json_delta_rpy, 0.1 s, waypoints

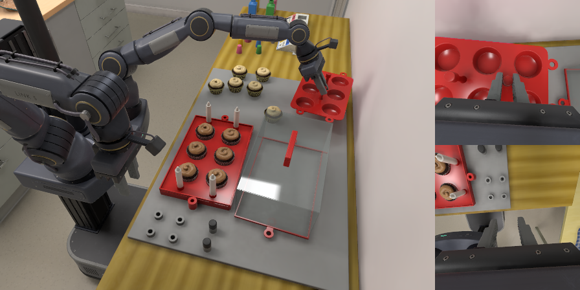R 380 -327 263, 0 0 -100, 0 -100 0, 36. L 791 302 138, 56 -9 -82, -16 -99 0, 17. Base. Camera 665 -670 800, -18 67 -72, 97 26 0

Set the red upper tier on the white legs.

{"right": {"position": {"x": 0.0, "y": -0.2, "z": -0.1}}, "left": {"position": {"x": -24.5, "y": -29.2, "z": 77.9}, "rotation": {"roll": 0.0, "pitch": 0.1, "yaw": 0.0}, "grip": 0.00}, "base": {"forward": 0.2, "left": 0.2, "turn_left": 0.0}}
